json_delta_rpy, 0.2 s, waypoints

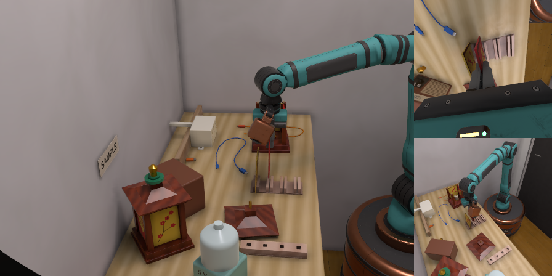R 667 77 965, 0 0 -100, -97 25 0, 3. Camera 984 1448 1723, -7 -88 -46, -99 10 -5

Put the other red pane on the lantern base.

{"arm": {"position": {"x": -3.6, "y": -53.7, "z": 43.4}, "rotation": {"roll": -0.1, "pitch": 0.1, "yaw": 0.5}, "grip": 0.00}}
